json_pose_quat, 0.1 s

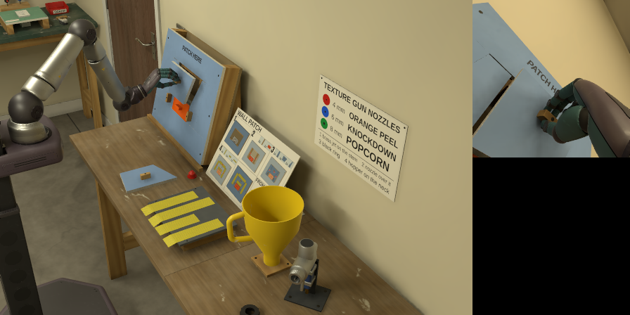R 686 156 300, 95 -18 -24, 26 8 96, 9, tips 16 34 124, 22 58 125, 4 57 125, -13 55 122, -27 55 109. Base. Camera -215 -1934 1334, 42 74 -53, 87 -49 1
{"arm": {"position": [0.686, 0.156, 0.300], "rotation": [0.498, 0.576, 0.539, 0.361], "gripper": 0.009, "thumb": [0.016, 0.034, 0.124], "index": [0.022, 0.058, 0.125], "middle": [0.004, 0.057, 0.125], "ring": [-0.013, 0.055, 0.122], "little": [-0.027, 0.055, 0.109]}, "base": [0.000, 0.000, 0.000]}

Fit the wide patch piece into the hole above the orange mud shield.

{"arm": {"position": [0.688, 0.156, 0.300], "rotation": [0.501, 0.574, 0.537, 0.362], "gripper": 0.000, "thumb": [0.013, 0.054, 0.117], "index": [0.021, 0.047, 0.121], "middle": [0.005, 0.052, 0.123], "ring": [-0.012, 0.050, 0.120]}}
